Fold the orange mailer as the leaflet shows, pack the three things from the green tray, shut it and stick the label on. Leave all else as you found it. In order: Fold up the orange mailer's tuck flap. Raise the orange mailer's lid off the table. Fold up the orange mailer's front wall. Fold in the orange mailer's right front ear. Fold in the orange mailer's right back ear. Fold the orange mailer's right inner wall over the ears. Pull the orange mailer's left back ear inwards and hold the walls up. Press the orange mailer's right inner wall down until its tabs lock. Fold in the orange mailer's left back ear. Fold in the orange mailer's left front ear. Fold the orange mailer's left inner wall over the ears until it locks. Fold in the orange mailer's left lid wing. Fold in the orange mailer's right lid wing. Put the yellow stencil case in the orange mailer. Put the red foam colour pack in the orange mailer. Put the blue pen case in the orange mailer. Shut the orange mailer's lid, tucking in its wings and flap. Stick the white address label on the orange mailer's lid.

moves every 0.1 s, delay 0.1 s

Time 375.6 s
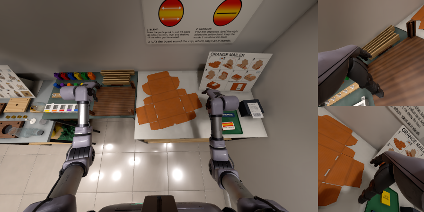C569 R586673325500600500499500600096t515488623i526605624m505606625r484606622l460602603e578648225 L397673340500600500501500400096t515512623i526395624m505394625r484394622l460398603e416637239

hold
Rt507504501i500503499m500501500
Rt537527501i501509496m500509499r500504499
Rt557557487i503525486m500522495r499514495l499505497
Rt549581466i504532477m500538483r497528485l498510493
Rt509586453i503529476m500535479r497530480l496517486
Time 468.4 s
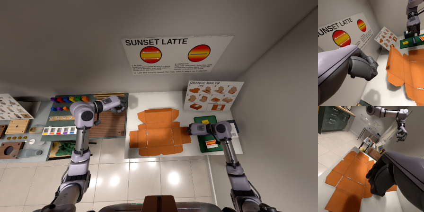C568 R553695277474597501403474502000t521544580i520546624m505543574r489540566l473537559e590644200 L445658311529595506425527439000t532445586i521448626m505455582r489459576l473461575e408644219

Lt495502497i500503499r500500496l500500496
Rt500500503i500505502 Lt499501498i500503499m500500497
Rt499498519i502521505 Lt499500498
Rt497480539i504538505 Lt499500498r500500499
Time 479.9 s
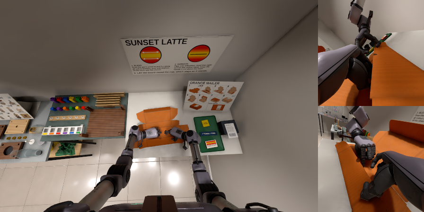C568 R521734278462592490425476562030t522515608i524577610m505544574r489540566l473537560e554652203 L500740282551584517415553492000t521456580i520454624m505456574r489460566l473463560e451650223

R501488479
R503491470t493501499
R504498465t496500500
R504507465t498499500
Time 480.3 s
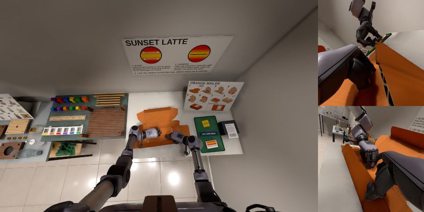C568 R522729268462592492425475562028t511517607i524577610m505544574r489540566l473537560e554650192 L500740282551584517415553492000t521456580i520452625m505456574r489460566l473463560e451651223

R504509472
R502505486t504498501 Li499518491
Rt505498501
Rt504499501
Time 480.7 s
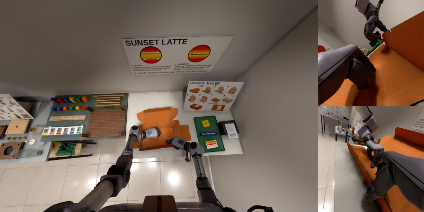C568 R523731260462592492425474561030t512516608i524577610m505544574r489540566l473537560e556649185 L500740282551584517415553492000t521456580i520452625m505456574r489460566l473463560e451651223

hold
hold
hold
R499501496
R499502496
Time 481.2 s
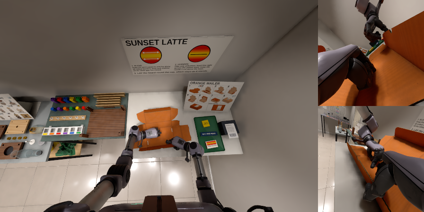C568 R523732260462592492425474561030t515515609i524577610m505544574r489540566l473537560e555648184 L500740282551584517415553492000t521456580i520453625m505456574r489460566l473463560e451651223

hold
hold
Li499518491
hold
R511501500500499500500 Li499519491
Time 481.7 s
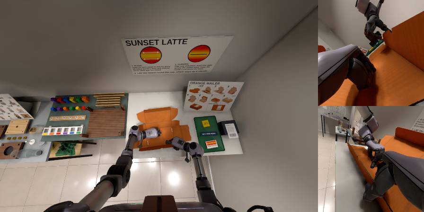C568 R522732259462592492425474561030t515515609i524577610m505544574r489540566l473537560e555648184 L500740282551584517415553492000t521456580i520453625m505456574r489460566l473463560e451651223

R525501502501498499500
R535502504501497499500 Li499518491
R535502504501498499500 Li499518490
R521497514501499500500
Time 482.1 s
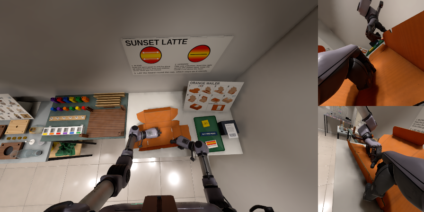C568 R533732261463592492423474559030t515515609i524577610m505544574r489540566l473537560e563649187 L500740282551584517415553492000t521456580i520454624m505456574r489460566l473463560e451651223

R503491525501500501500 Li499518491
R488491532501500503500 Li499518491
R480495532501500504500 Li499517491
R473498523501501505500 Li499517491
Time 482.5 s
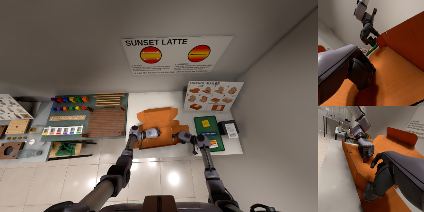C568 R534729273460592493424471558031t515515609i524577610m505544574r489540566l473537560e567650194 L500740282551584517415553492000t521456580i520453624m505456574r489460566l473463560e451651223

R466498511502502506500 Li499516492
R466498494502502506500t500501499 Li499517491
R469498481502501506500
R493497486500501502500
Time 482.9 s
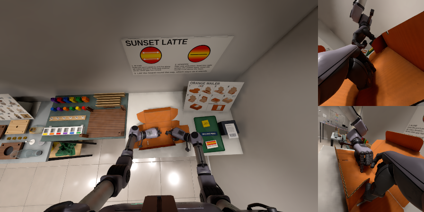C568 R518728274452587497428462558030t515516608i524577610m505544574r489540566l473537560e557651197 L500740282551584517415553492000t521456580i520453625m505456574r489460566l473463560e451651223

R524494505498502496500
R545497518497503494500
R548503519496505495500
R546507522495508496500t500499500
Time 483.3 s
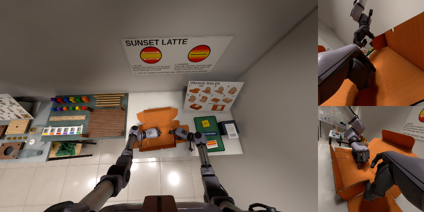C568 R531727279456590496428468562030t515516608i524577610m505544574r489540566l473537560e563651197 L500740282551584517415553492000t521456580i520452625m505456574r489460566l473463560e451651223

R543508527495510497500 Li499519490
R537510534495511498500
R529511539495511498500
R520511544495511498500
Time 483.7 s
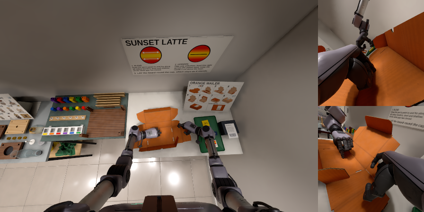C568 R548730292459591495437476574030t515515608i524577610m505544574r489540566l473537560e573650208 L500740282551584517415553492000t521456580i520453625m505456574r489460566l473463560e451651223

R510511546495510499500
R490515528497506502500
R470519506498503505500
R472512483500501505500
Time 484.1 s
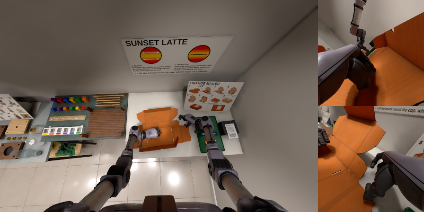C569 R544738299455589494447479582030t515515608i524577610m505544574r489540566l473537560e568649223 L497741273551584517416553491000t521456580i520453624m505456574r489460566l473463560e450651214

R487495473502500503500
R498489464504500502500
R496493461506501504500
R490499463509501505500
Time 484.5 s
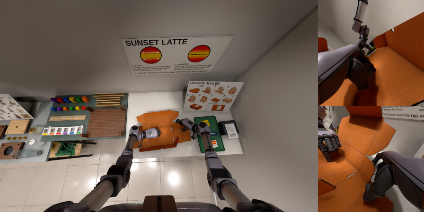C568 R542734295451587500450472582031t515515608i524578610m505544574r489540566l473537560e570651213 L500740282551584517415553492000t521456580i520453625m505456574r489460566l473463560e451651223

R484502466511501506500
R476503475512502507500
R469503485513502507500
R466502499514502506500
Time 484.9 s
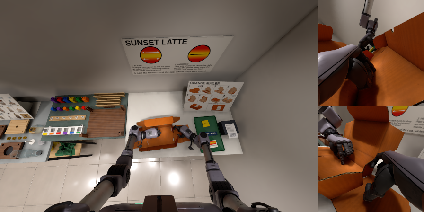C568 R534735286445582514454456577030t515515608i524577610m505544574r489540566l473537560e570651205 L500740282551584517415553492000t521456580i520453624m505456574r489460566l473463560e451651223

R468502509513503505500
R491500504505500501500
R520497488494495496500
R536497482491491491500 Li498520490
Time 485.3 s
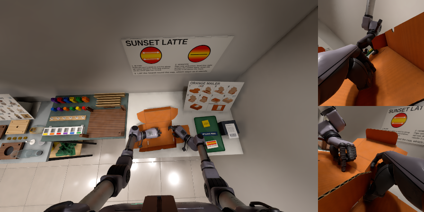C569 R524736279442578524456445571030t515515608i524577610m505544574r489540566l473537560e563652199 L497741273551584517416553491000t521456580i520452625m505456574r489460566l473463560e450651214

R535497488494487489500
R528498495499485489500
R527498497501484489500
R524499497501484489500
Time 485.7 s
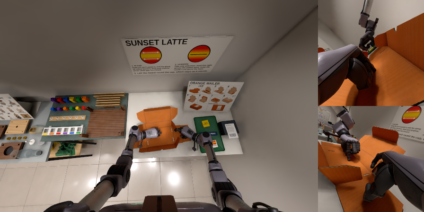C568 R540734283452587509436458564030t515515608i524577610m505544574r489540566l473537560e573650204 L500740282551584517415553492000t521456580i520454624m505456574r489460566l473463560e451651223

R523499498502484489500
R521499497503484490500
R520500496503483491500
R517500495503483492500
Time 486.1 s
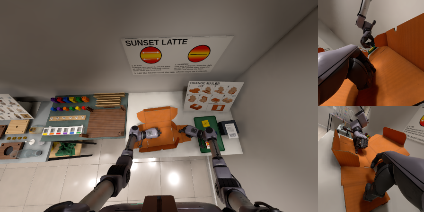C568 R551733282465594502417468545030t515515608i524577610m505544574r489540566l473537560e577649208 L500740282551584517415553492000t521456580i520454624m505456574r489460566l473463560e451651223

R515501493503483492500
R513502490504482493500
R511503490504482495500 Li499518491
R513510490504484496500
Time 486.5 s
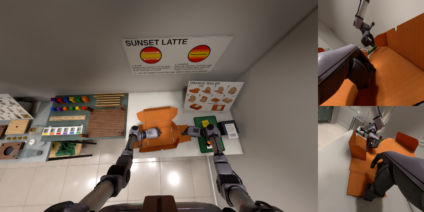C568 R558734280475597500405475519030t515515608i524577610m505544574r489540566l473537560e579649212 L500740282551584517415553492000t521456580i520454624m505456574r489460566l473463560e451651223

R518517491504486497500
R515514494502491498500 Li499517491
R506506497
R501502498500499499500 Li499516492
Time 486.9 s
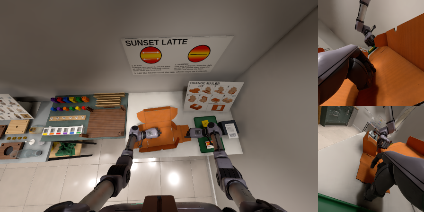C568 R564739277479598500402479502030t515515608i524577610m505544574r489540566l473537560e579648219 L500740282551584517415553492000t521456580i520453624m505456574r489460566l473463560e451651223

hold
hold
R500501497
R501501495
R500507495
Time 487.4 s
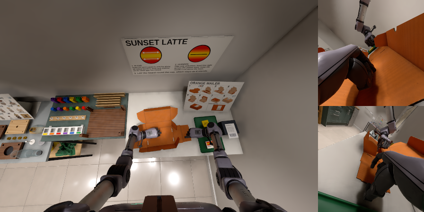C568 R564739277479598501402479501030t515515608i524577610m505544574r489540566l473537560e580648219 L500740282551584517415553492000t521456580i520453625m505456574r489460566l473463560e451651223

R499515497
R496514498
R495506498
R493505495
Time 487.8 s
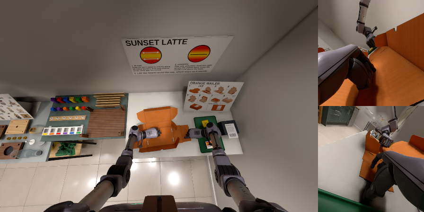C568 R564743277480598501402480502030t516516608i524577610m505544574r489540566l473537560e578648222 L500740282551584517415553492000t521456580i520454624m505456574r489460566l473463560e451651223

R492505495
R491505495t500499501 Li499515492
R491505495
R491505495
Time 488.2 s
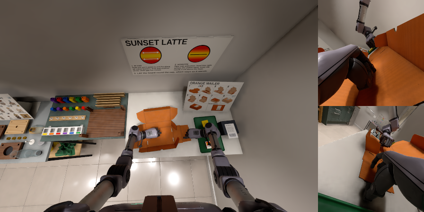C568 R562743277481598501402481501030t515515608i524577610m505544574r489540566l473537560e577649221 L500740282551584517415553492000t521456580i520454624m505456574r489460566l473463560e451651223

R490505494
Li499516491
hold
Rt500501500 Li499517491
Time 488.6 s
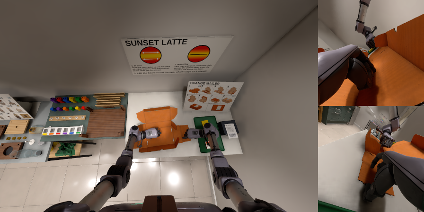C568 R561743277481598501402481501031t515514608i524577610m505544574r489540566l473537560e576649220 L500740282551584517416553492000t521456580i520454624m505456574r489460566l473463560e451651223

Li499516492
hold
R493504495t501502500
R493502495 Li499514493
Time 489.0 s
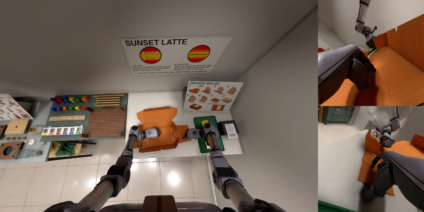C568 R561743277482598501402482501031t515514608i524577610m505544574r489540566l473537560e576649220 L500740282551584517415553492000t521456580i520454624m505456574r489460566l473463560e451651223

R493501495
R493500495
R494499496499500502500
R494499496t502504499 Li499514493
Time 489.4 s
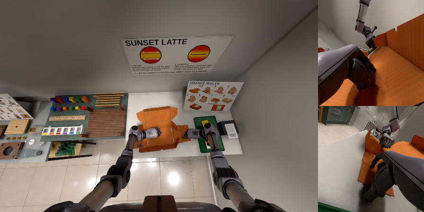C568 R561742276481598501402481501032t514513610i524577610m505544574r489540566l473537560e576649219 L500740282551584517415553492000t521456580i520454624m505456574r489460566l473463560e451651223

R494498496
R494496496t502505498
R493493496
R491490496t503506497
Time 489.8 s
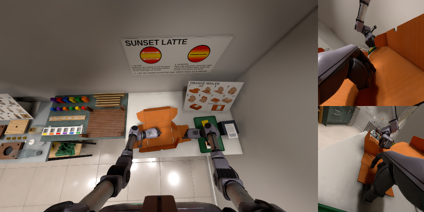C568 R560740276480598501402480501033t515513610i524577610m505544574r489540566l473537560e577649217 L500740282551584517415553492000t521456580i520454624m505456574r489460566l473463560e451651223

R489487495
R487486495t503507497
R485487494 Li499513494
R483488494
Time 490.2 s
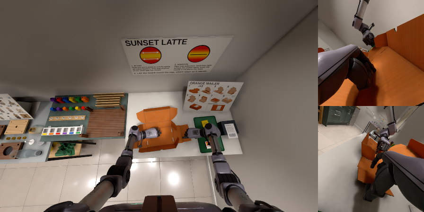C568 R559734276481598501402481501031t515515609i524577610m505544574r489540566l473537560e577649213 L500740282551584517415553492000t521456580i520454624m505456574r489460566l473463560e451651223

R481490493t502505498
R480492493
R483497493t502503499 Li499513494
Rt502501500
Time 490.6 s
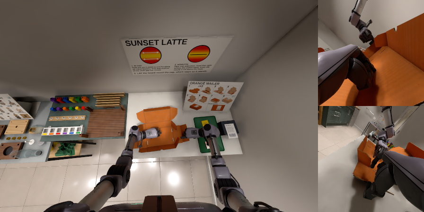C568 R554728276481598501402481501026t516520606i524577610m505544574r489540566l473537560e575650207 L500740282551585517415553492000t521456580i520454624m505456574r489460566l473463560e451651223

Rt501499501
Rt501498501 Li499513494
Rt501498501
R495505495t501498501 Li499512494
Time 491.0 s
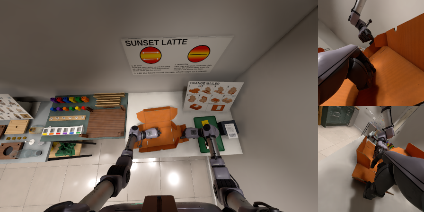C568 R553728276481598501402481501028t516518607i524577610m505544574r489540566l473537560e575650207 L500740282551585517415553492000t521456580i520454624m505456574r489460566l473463560e451651223

Rt501498501
Rt501498501 Li499511495
Rt500498501 Li499512494
hold
